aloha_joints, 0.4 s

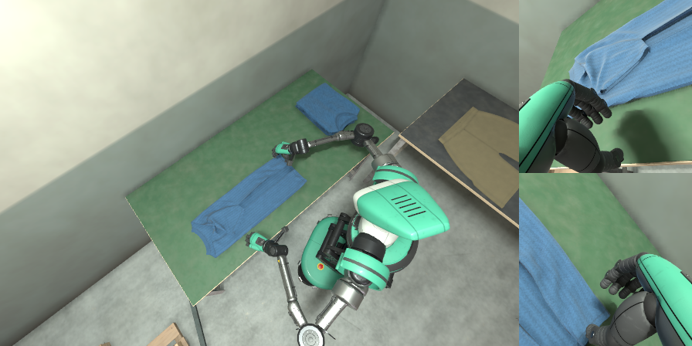R joints 83 49 -71 102 52 -75 52, 598 -179 127, 0 0 -100, 100 0 0, 50, tips 15 14 125, 21 80 125, 4 79 125, -12 80 122, -27 82 109. L joints 94 82 -97 129 45 -56 61, 490 276 79, 10 1 -99, -99 1 -10, 42, tips 15 -18 124, 21 -75 125, 4 -75 125, -13 -76 122, -28 -78 109. Torso joints 211. Base. Camera 334 428 1366, 24 -34 -91, -87 -50 -4
[1.646, 1.437, -1.687, 2.248, 0.777, -0.970, 1.062, 0.44, 0.015, -0.018, 0.124, 0.021, -0.075, 0.125, 0.004, -0.075, 0.125, -0.013, -0.076, 0.122, -0.028, -0.078, 0.109, 1.451, 0.861, -1.232, 1.782, 0.908, -1.312, 0.907, 0.52, 0.015, 0.014, 0.125, 0.021, 0.080, 0.125, 0.004, 0.079, 0.125, -0.012, 0.080, 0.122, -0.027, 0.082, 0.109, 0.211, 0.000, 0.000, 0.000]

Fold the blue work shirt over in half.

[1.643, 1.417, -1.683, 2.258, 0.766, -0.989, 1.083, 0.44, 0.015, -0.018, 0.124, 0.021, -0.075, 0.125, 0.004, -0.075, 0.125, -0.013, -0.076, 0.122, -0.028, -0.078, 0.109, 1.449, 0.863, -1.231, 1.780, 0.907, -1.310, 0.907, 0.52, 0.015, 0.014, 0.125, 0.021, 0.079, 0.125, 0.004, 0.079, 0.125, -0.012, 0.080, 0.122, -0.027, 0.082, 0.109, 0.211, 0.000, 0.000, 0.000]
